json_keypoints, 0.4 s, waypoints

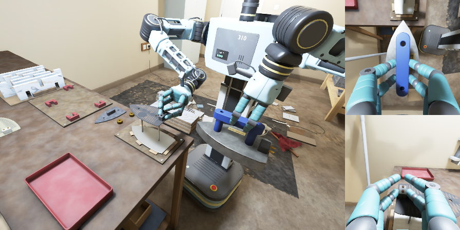R 530 14 174, 96 18 -22, 20 -98 7, 7, tips 19 -12 131, 19 11 131, -19 14 132, -19 -15 132. L 478 254 242, 4 -17 -99, -98 -20 0, 18, tips 19 18 130, 19 -17 130, -19 -17 130, -19 17 130. Base. Camera 862 370 491, -60 -57 -57, -71 70 5
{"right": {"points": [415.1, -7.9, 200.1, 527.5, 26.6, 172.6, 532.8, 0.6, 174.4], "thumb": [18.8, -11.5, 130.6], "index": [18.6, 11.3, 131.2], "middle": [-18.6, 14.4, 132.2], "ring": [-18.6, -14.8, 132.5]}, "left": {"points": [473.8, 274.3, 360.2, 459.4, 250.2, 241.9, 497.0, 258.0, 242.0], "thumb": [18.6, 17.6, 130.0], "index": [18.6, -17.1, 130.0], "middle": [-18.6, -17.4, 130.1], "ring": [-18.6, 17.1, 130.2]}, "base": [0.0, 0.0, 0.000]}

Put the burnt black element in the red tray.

{"right": {"points": [508.5, -11.7, 202.8, 619.0, 28.8, 175.7, 625.3, 2.6, 176.0], "thumb": [18.8, -11.6, 130.6], "index": [18.6, 11.4, 130.9], "middle": [-18.6, -3.1, 125.2], "ring": [-18.6, 2.6, 125.0]}, "left": {"points": [474.1, 274.1, 361.0, 467.1, 251.6, 242.8, 489.9, 256.3, 242.8], "thumb": [18.6, -15.7, 111.7], "index": [18.6, 31.5, 83.3], "middle": [-18.6, 31.4, 81.3], "ring": [-18.6, -31.4, 86.2]}, "base": [-0.1, -0.3, 0.000]}
